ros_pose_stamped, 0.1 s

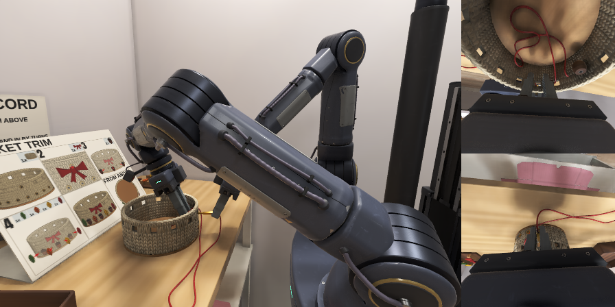R 378 -32 70, 41 7 -91, -19 98 -1, 7. L 465 -13 76, -42 -8 -91, 19 -98 0, 19. Base. Camera 213 520 347, 22 -95 -20, -97 -23 1
right_pose: {position: {x: 0.3785, y: -0.0321, z: 0.0703}, orientation: {x: -0.094, y: 0.972, z: 0.018, w: 0.214}}
right_gripper: {position: 0.0068}
left_pose: {position: {x: 0.4646, y: -0.0134, z: 0.0756}, orientation: {x: 0.971, y: 0.095, z: -0.216, w: 0.022}}
left_gripper: {position: 0.0188}
base: {forward: 0.0000, left: 0.0000, turn_left: 0.000}

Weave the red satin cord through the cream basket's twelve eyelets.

right_pose: {position: {x: 0.3921, y: -0.0290, z: 0.0701}, orientation: {x: -0.093, y: 0.972, z: 0.018, w: 0.215}}
right_gripper: {position: 0.0001}
left_pose: {position: {x: 0.4601, y: -0.0151, z: 0.0728}, orientation: {x: 0.971, y: 0.095, z: -0.216, w: 0.022}}
base: {forward: 0.0001, left: -0.0002, turn_left: 0.000}
